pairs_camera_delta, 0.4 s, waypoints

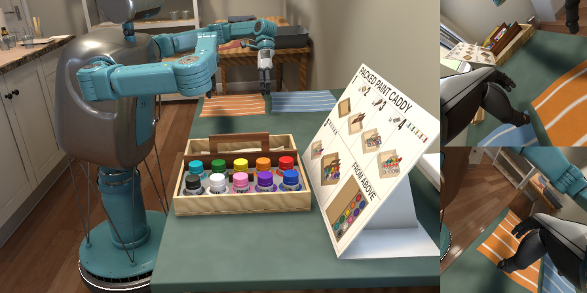R -39 -207 1438, 7 91 42, 4 -42 91, 70, tips 15 5 125, 21 89 126, 4 89 126. L 162 -216 1425, 7 90 42, 4 -43 90, 70, tips 15 -4 125, 21 -89 125, 4 -89 125. Base. Camera 518, -7 -90 -42

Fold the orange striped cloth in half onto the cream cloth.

R: position x=-5 y=-1 z=+106 rotation rx=+0.4 ry=+0.2 rz=-0.1 grip=+1 thumb thumb_x=+0 thumb_y=+0 thumb_z=+0 index index_x=+0 index_y=+0 index_z=+0 middle middle_x=+0 middle_y=+0 middle_z=+0 | L: position x=-9 y=+0 z=+106 rotation rx=+0.1 ry=-0.1 rz=+0.2 grip=+1 thumb thumb_x=+0 thumb_y=+0 thumb_z=+0 index index_x=+0 index_y=+0 index_z=+0 middle middle_x=+0 middle_y=+0 middle_z=+0
